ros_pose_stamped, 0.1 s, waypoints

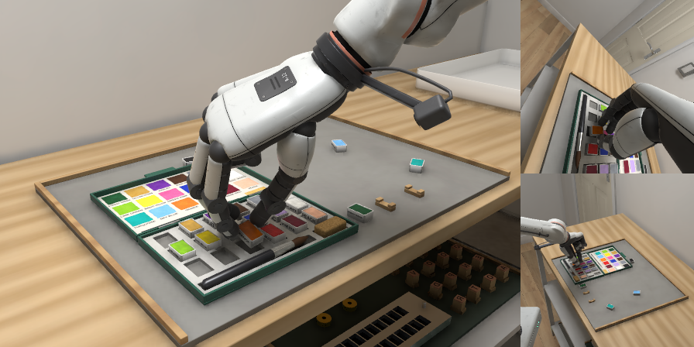R 344 379 53, 30 8 -95, -7 100 6, 12, tips 21 51 176, 34 86 178, 9 81 177, -14 59 84, -31 58 76. Base. Camera -175 458 339, 90 -17 -41, -19 -98 -1
pose: {position: {x: 0.3437, y: 0.3790, z: 0.0529}, orientation: {x: -0.029, y: 0.987, z: 0.037, w: 0.155}}
gripper: {position: 0.0116}
thumb: {thumb_x: 0.0215, thumb_y: 0.0507, thumb_z: 0.1764}
index: {index_x: 0.0342, index_y: 0.0862, index_z: 0.1783}
middle: {middle_x: 0.0089, middle_y: 0.0809, middle_z: 0.1768}
ring: {ring_x: -0.0137, ring_y: 0.0589, ring_z: 0.0841}
little: {little_x: -0.0307, little_y: 0.0581, little_z: 0.0758}
base: {forward: 0.0000, left: 0.0000, turn_left: 0.000}

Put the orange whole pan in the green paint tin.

pose: {position: {x: 0.3413, y: 0.3788, z: 0.0448}, orientation: {x: -0.018, y: 0.988, z: 0.042, w: 0.148}}
gripper: {position: 0.0000}
thumb: {thumb_x: 0.0218, thumb_y: 0.0553, thumb_z: 0.1753}
index: {index_x: 0.0334, index_y: 0.0822, index_z: 0.1772}
middle: {middle_x: 0.0089, middle_y: 0.0807, middle_z: 0.1768}
ring: {ring_x: -0.0138, ring_y: 0.0585, ring_z: 0.0843}
little: {little_x: -0.0298, little_y: 0.0571, little_z: 0.0771}
base: {forward: -0.0001, left: 0.0003, turn_left: 0.000}
